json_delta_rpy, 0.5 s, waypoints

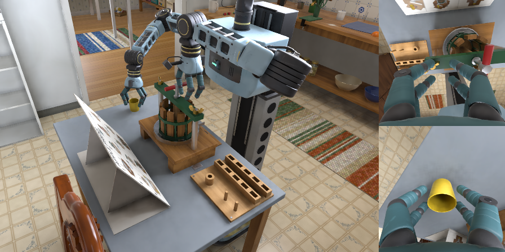R 372 -344 31, 15 15 -98, -71 71 0, 54, tips 19 -35 131, 19 35 131, -19 35 131, -19 -35 131. L 350 98 294, 0 0 -100, -12 -99 0, 26, tips 19 21 131, 19 -21 131, -19 -21 131, -19 21 131. Base. Camera 807 749 734, -47 -66 -59, -83 56 4

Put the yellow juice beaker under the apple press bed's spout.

{"right": {"position": {"x": 0.1, "y": -0.1, "z": 0.1}, "grip": 0.16, "thumb": {"thumb_x": 0.0, "thumb_y": 13.0, "thumb_z": -1.2}, "index": {"index_x": 0.0, "index_y": -13.9, "index_z": -1.2}, "middle": {"middle_x": 0.0, "middle_y": -13.9, "middle_z": -1.2}, "ring": {"ring_x": 0.0, "ring_y": 13.8, "ring_z": -1.3}}, "left": {"position": {"x": 0.2, "y": 0.0, "z": 0.0}, "rotation": {"roll": -0.1, "pitch": -0.2, "yaw": 0.1}, "thumb": {"thumb_x": 0.0, "thumb_y": -0.7, "thumb_z": -0.9}, "index": {"index_x": 0.0, "index_y": -1.7, "index_z": -0.1}, "middle": {"middle_x": 0.0, "middle_y": 0.1, "middle_z": 0.1}, "ring": {"ring_x": 0.0, "ring_y": 0.3, "ring_z": 0.0}}, "base": {"forward": -0.3, "left": -0.1, "turn_left": 0.0}}
